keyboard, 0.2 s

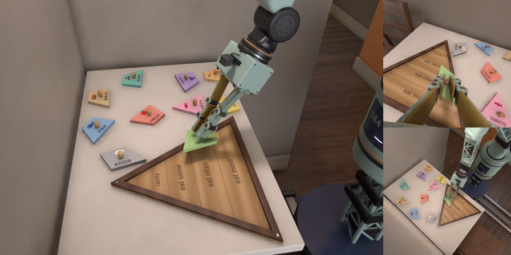R 33 605 710, -51 83 -21, -40 -1 92, 14. Camera 698, 0 65 76, 100 0 0

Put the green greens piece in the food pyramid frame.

> d12 s24 q8 x14
